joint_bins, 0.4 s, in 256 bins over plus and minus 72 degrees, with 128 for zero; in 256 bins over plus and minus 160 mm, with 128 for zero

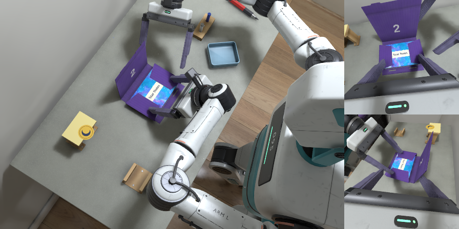R joints 58 53 -46 78 -67 94 -61, 485 -240 880, -11 71 -70, 98 -4 -18, 128. L joints 93 -8 -103 100 -130 82 101, 444 -144 834, 62 -16 -77, -25 -97 0, 120. Torso joints 269. Base. Camera 380 318 1940, 2 -34 -94, -95 -29 9

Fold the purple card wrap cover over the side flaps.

124 124 125 121 126 128 118 255 128 128 128 128 128 128 128 238 128 128 128 128
